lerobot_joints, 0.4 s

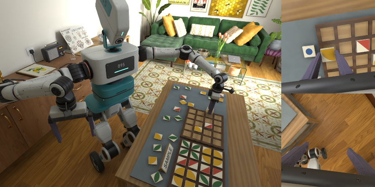R joints 125 81 -104 116 -76 106 -119, 350 -390 240, 0 0 -100, -42 -91 0, 128. L joints 98 50 -118 59 -74 74 32, 551 461 64, 0 0 -100, 46 -89 0, 44. Torso joints 275. Base. Camera 905 -509 818, -62 55 -57, 65 76 2
{"right_j1.pos": 125.0, "right_j2.pos": 81.5, "right_j3.pos": -104.4, "right_j4.pos": 116.4, "right_j5.pos": -76.1, "right_j6.pos": 105.6, "right_j7.pos": -118.8, "right_grip.pos": 100, "left_j1.pos": 98.0, "left_j2.pos": 50.3, "left_j3.pos": -118.3, "left_j4.pos": 59.0, "left_j5.pos": -73.6, "left_j6.pos": 74.2, "left_j7.pos": 32.1, "left_grip.pos": 35, "t1.pos": 275.2, "forward.pos": 0.0, "left.pos": 0.0, "turn_left.pos": 0.0}

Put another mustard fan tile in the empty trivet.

{"right_j1.pos": 125.0, "right_j2.pos": 81.5, "right_j3.pos": -104.4, "right_j4.pos": 116.4, "right_j5.pos": -76.1, "right_j6.pos": 105.6, "right_j7.pos": -118.9, "right_grip.pos": 100, "left_j1.pos": 97.0, "left_j2.pos": 48.8, "left_j3.pos": -117.9, "left_j4.pos": 57.2, "left_j5.pos": -73.4, "left_j6.pos": 73.5, "left_j7.pos": 32.0, "left_grip.pos": 32, "t1.pos": 275.2, "forward.pos": -0.2, "left.pos": -0.1, "turn_left.pos": 0.0}
